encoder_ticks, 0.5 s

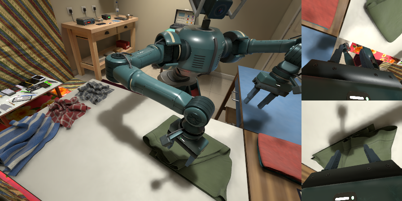R joints 97 58 -97 92 -85 92 -78, 479 -331 836, -6 -2 -100, -92 -38 6, 71. L joints 109 25 -94 97 116 -85 38, 417 31 935, -10 -16 -98, -54 -82 19, 50. Torso joints 254. Base. Camera 687 -544 1275, -72 31 -62, 34 94 7
3155,2705,939,3098,1080,3092,1161,71,3288,2331,980,3148,3366,1076,2484,50,254,0,0,2048

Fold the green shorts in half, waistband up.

3151,2693,939,3091,1074,3088,1146,71,3288,2332,980,3147,3366,1076,2483,50,254,0,0,2048
